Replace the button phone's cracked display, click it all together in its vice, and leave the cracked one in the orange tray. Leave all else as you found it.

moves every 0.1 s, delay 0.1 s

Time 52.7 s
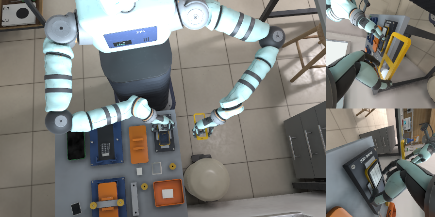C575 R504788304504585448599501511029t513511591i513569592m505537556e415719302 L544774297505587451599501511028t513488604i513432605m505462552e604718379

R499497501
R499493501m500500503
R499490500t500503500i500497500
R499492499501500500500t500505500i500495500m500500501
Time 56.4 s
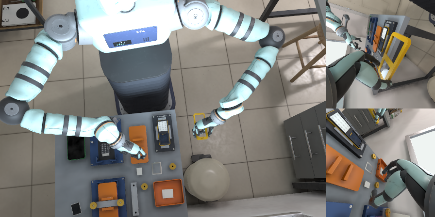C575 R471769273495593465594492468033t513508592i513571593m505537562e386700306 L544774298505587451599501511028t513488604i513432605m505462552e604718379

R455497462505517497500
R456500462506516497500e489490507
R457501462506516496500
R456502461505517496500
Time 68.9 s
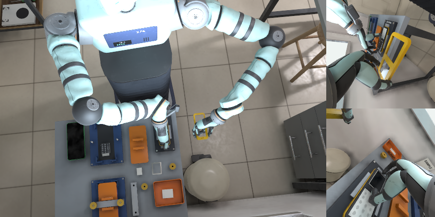C575 R505787296500600500511500401029t514511592i513569592m505536558e444698305 L544774298505587451599501511028t513488604i513432605m505462552e603718379

R498501502t499502499i500496499m500500498
Ri500497499
Rt499500500i500500501m500499500
Rt499497501i499504501m500500503
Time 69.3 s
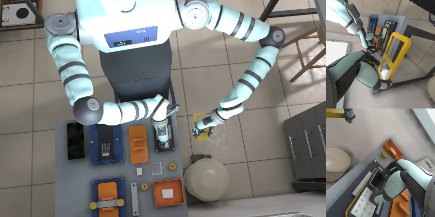C575 R505787297500600500511500401025t514513590i513565591m505536558e444699305 L544774298505587451599501511028t513488604i513432605m505462552e603718379

Rt499495502i499505502m500501504
Ri499506501m500501503
Rt499495501
Rt500495501i500505501
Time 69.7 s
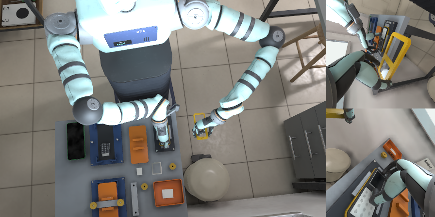C575 R504787297500600499511499401029t513511591i513569592m505537562e444698305 L544774298505587451599501511028t513488604i513432605m505462552e603718379

Rt500495501i500504501
Rt500494501
R498500502
R499499502
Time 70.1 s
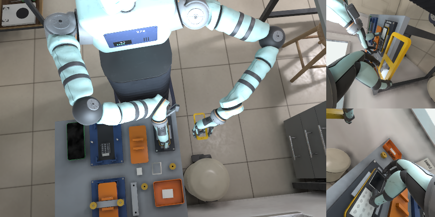C575 R504787297500600500511500401033t513508592i513572592m505537562e444698305 L544774298505587451599501511028t513488604i513432605m505462552e603718379

R499499501
Rt500501500i500500501
Rt500503500
Ri500499500
Ri500499500
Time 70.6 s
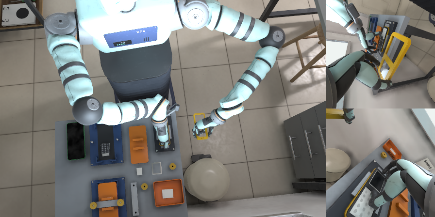C575 R504787297500600499511499401036t513506592i513572593m505537562e444698305 L544774298505587451599501511028t513488604i513432605m505462552e603718379

R499496500500500501500
R499493498500498503500t500501499i500499500
R498491495500491506500i500499500
R497490491500484508500t500501499
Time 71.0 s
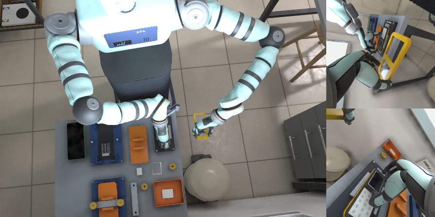C575 R504786296497600499512500401034t513508592i513571593m505537562e444697305 L544774298505587451599501511028t513488604i513432605m505462552e603718379

R496490486501480509500t500503500i500496500m500500499
R495491482502477509500t500501500i500499500m500499500e487493496
R495493481503476508500t500502500i500498499m500500499
R494495480503476508500t500503500i500497499m500500497
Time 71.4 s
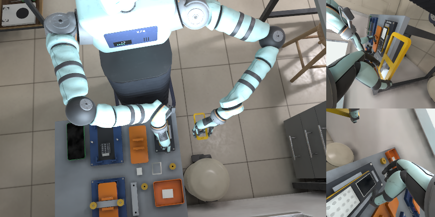C575 R503782290484599498540505409030t513510592i513569593m505537562e439694304 L544774298505587451599501511028t513488604i513432605m505462552e603718379

R494497480504476506500m500500497
R494498480505477503500m500500497
R494499480505477501500t500498499i500502499m500500503
R493500480505476498500
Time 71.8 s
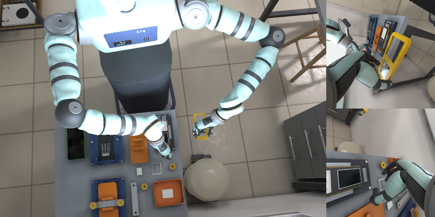C575 R500781281476597498569515429027t513512592i513566592m505536559e432694302 L544774298505587451599501511028t513488604i513432605m505462552e603718379

R493501479505476495500
R493502480505476493500
R493505481505475491500
R494507482503475491500
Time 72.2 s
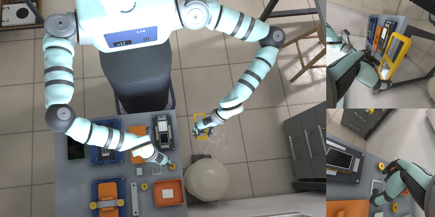C575 R498782272483599498590515460030t513510591i513569591m505537563e422700300 L544774298505587451599501511028t513488604i513432605m505462552e603718379

R494508485502476491500
R495508491502476492500
R497508496501479494500
R498506499500484496500
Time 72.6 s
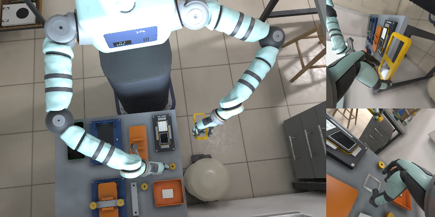C575 R497786265497600500600503495030t513510591i513569591m505537563e417718301 L544774297505587451599501511028t513488604i513432605m505462552e604718379

R499502501499491498500
R499499502499497500500
hold
hold
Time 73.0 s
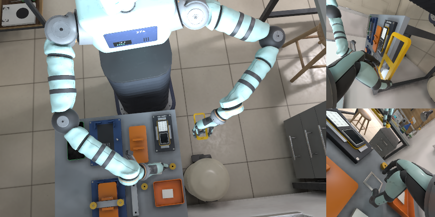C575 R496788264500600500599500511030t513510591i513569591m505537563e418723303 L544774298505587451599501511028t513488604i513432605m505462552e604718379

R499503500500502500500
R499507500501503500500
R499508501
R500507501
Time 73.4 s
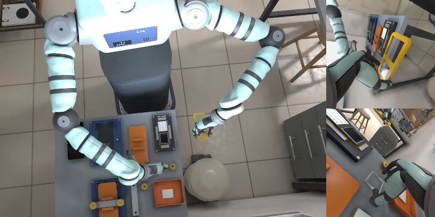C575 R496790264500600500600500508030t513510591i513569591m505537563e419724303 L544774298505587451599501511028t513488604i513432605m505462552e603718379

R499505501
R498503501
R499501502
R499500502
